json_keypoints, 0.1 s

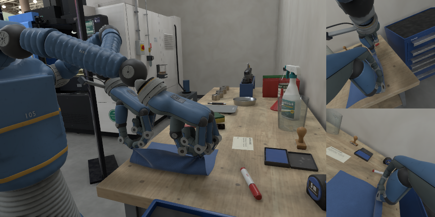R 1011 -102 65, 13 3 -99, 99 -2 13, 0, tips 30 62 176, 34 84 179, 11 72 101, -19 69 90. L 786 -96 63, 2 -22 -97, -100 0 -3, 0, tips 29 -61 177, 33 -85 179, 11 -72 102, -18 -69 90. Camera 1174 -692 368, -40 88 -24, 91 40 -7
{"right": {"points": [995.5, -105.4, 183.4, 1001.6, -101.6, 63.2, 1021.4, -102.0, 65.8], "thumb": [29.8, 62.2, 175.8], "index": [33.8, 83.7, 178.8], "middle": [11.2, 71.8, 101.3], "ring": [-19.2, 68.7, 90.4]}, "left": {"points": [783.0, -69.6, 180.4, 775.9, -96.2, 63.2, 795.9, -96.3, 63.7], "thumb": [29.4, -61.1, 176.6], "index": [33.5, -85.1, 178.7], "middle": [11.2, -71.9, 101.6], "ring": [-18.4, -68.9, 90.3]}}

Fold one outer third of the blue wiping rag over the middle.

{"right": {"points": [993.5, -67.4, 176.9, 1003.2, -76.4, 57.2, 1022.9, -76.7, 60.5], "thumb": [30.3, 67.8, 173.4], "index": [35.3, 76.5, 174.9], "middle": [11.2, 71.2, 101.7], "ring": [-18.8, 68.1, 90.4]}, "left": {"points": [783.5, -23.8, 167.7, 774.5, -71.4, 57.4, 794.8, -71.5, 57.7], "thumb": [30.5, -69.1, 173.3], "index": [34.7, -78.3, 175.4], "middle": [11.1, -71.3, 101.9], "ring": [-18.4, -69.0, 90.4]}}
